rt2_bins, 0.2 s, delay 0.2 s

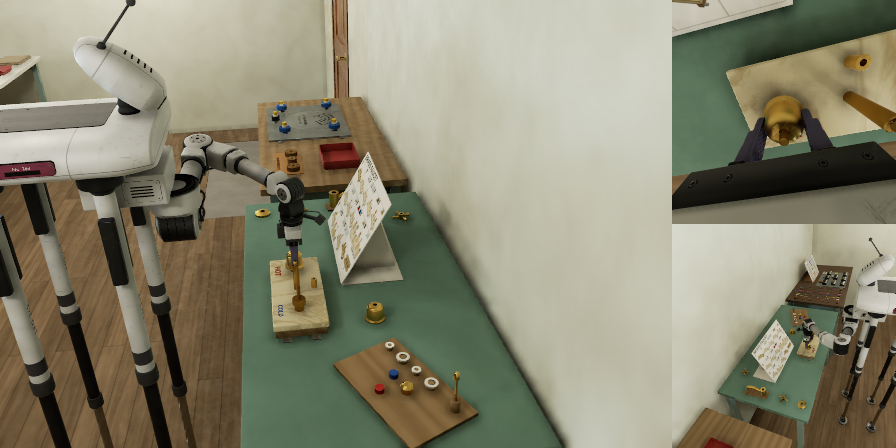R 540 112 89, -1 0 -100, 0 -100 0, 47. Base. Camera 474 -1448 1027, 11 88 -47, 99 -14 -3

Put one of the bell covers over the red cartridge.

0 128 128 126 128 128 128 171 128 128 128
